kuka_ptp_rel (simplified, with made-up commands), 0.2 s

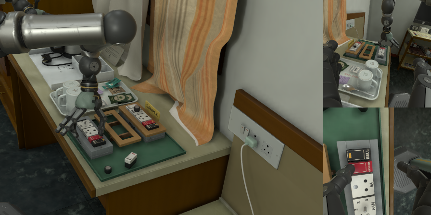R joints 107 54 -133 128 -80 1 -4, 307 -358 84, -28 -25 -93, -93 31 20, 76, tips 0 -50 146, 23 102 129, 0 43 146, -23 102 129. L joints 51 52 -50 91 -58 56 132, 511 107 284, -19 -98 -7, -98 18 10, 126, tips 0 76 145, 23 -74 147, 0 -74 147, -23 -74 147. Torso joints 694. Camera -506 -1253 927, 69 50 -52, 62 -78 8

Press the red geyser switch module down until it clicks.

R: PTP_REL {A1 2.82, A2 2.95, A3 -2.11, A4 1.29, A5 -1.23, A6 -3.90, A7 -5.14}
R: GRIP(82.2)
R: SET_thumb({thumb_x 0.0, thumb_y 4.8, thumb_z -0.4})
L: PTP_REL {A1 -0.11, A2 0.03, A3 0.04, A4 0.12, A5 0.06, A6 -0.08, A7 0.00}
